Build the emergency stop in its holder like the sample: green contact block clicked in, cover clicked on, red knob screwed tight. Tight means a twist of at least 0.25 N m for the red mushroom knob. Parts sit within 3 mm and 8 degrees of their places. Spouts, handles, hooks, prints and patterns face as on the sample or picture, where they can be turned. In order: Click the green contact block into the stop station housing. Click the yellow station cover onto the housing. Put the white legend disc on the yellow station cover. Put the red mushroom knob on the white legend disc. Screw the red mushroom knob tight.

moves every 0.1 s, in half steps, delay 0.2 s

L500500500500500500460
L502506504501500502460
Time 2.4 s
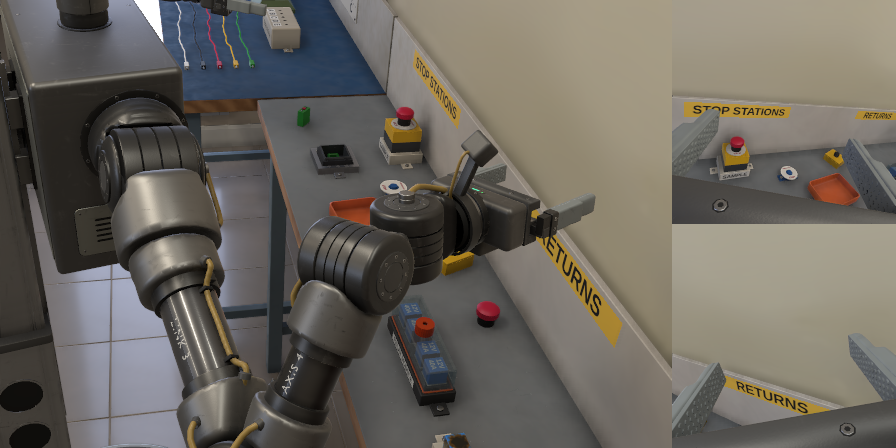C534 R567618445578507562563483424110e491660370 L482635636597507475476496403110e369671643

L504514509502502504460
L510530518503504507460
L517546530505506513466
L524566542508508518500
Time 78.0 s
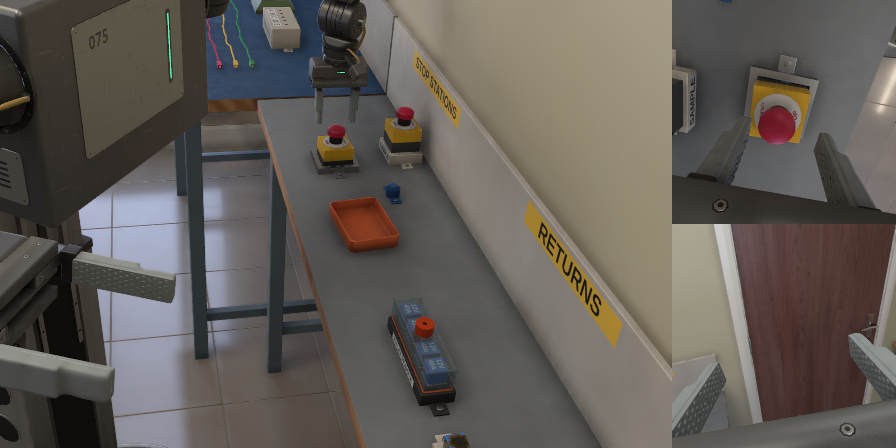C534 R474593350598507484485483403110e367636356 L514690623500600500402500482057e468591648

L483472481e491476499
L492486491
hold
hold
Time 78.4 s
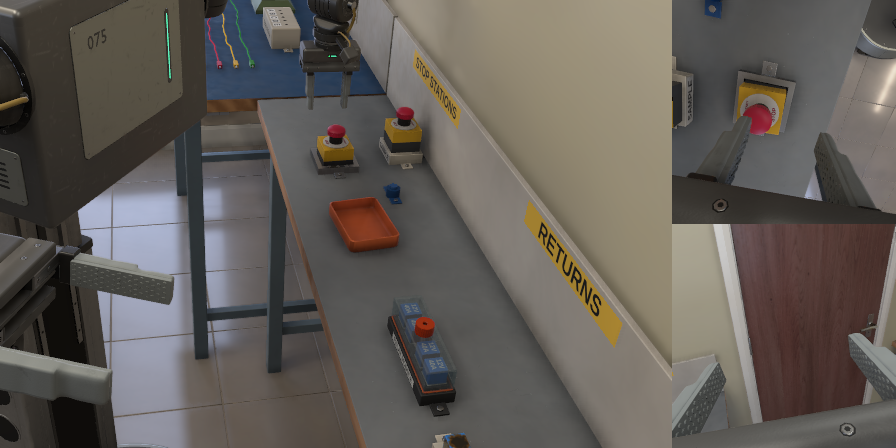C534 R474593350598507484485483403110e368636356 L509681618500600500402500482057e464587648

hold
hold
hold
hold
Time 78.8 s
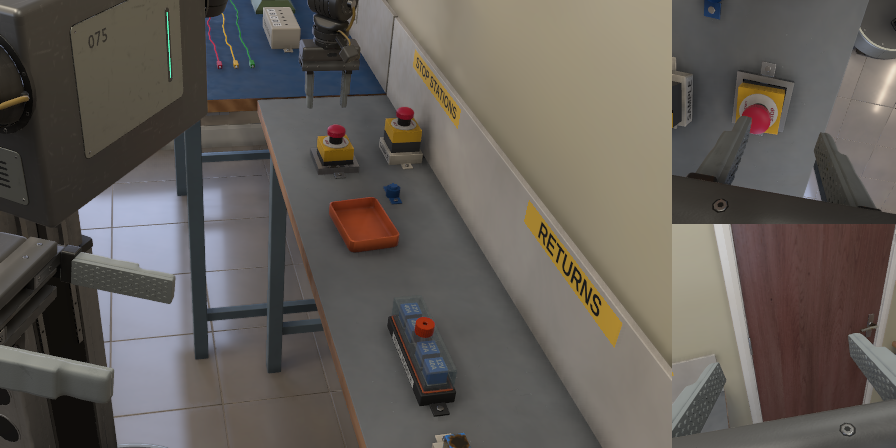C534 R474593350598507484485483403110e368636356 L509681618500600500402500482057e464586648

hold
hold
hold
hold
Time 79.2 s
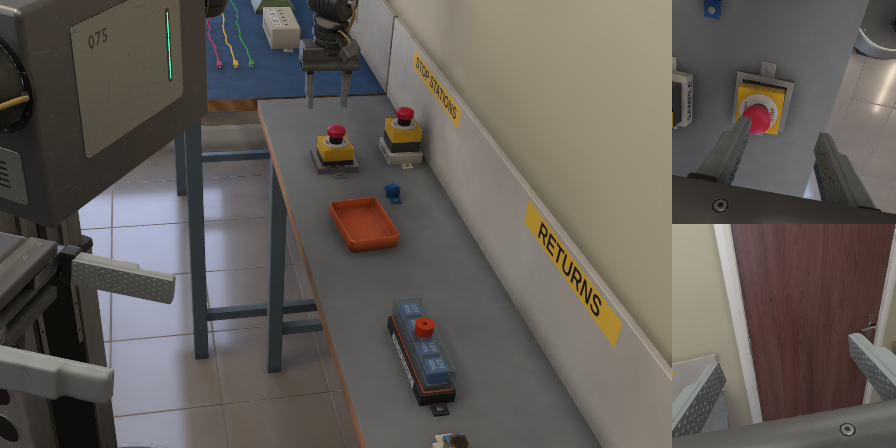C534 R474593350598507484485483403110e368636356 L509681618500600500402500482057e464586648

done
